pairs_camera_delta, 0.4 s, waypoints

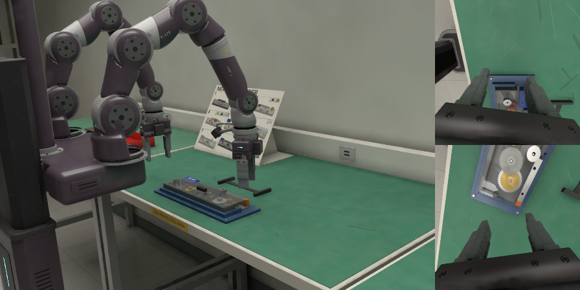R 82 98 1348, 6 97 25, 32 -26 91, 60. L -202 36 1640, 7 97 24, 88 -17 44, 60. Base. Camera 527, -6 -97 -24

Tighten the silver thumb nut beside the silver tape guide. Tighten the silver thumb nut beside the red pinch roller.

R: position x=+35 y=-5 z=-47 rotation rx=-2.1 ry=-21.9 rz=-5.8 | L: position x=-17 y=-12 z=+18 rotation rx=-0.9 ry=-15.3 rz=-3.3 | base forward=+0 left=+0 turn_left=+0.0
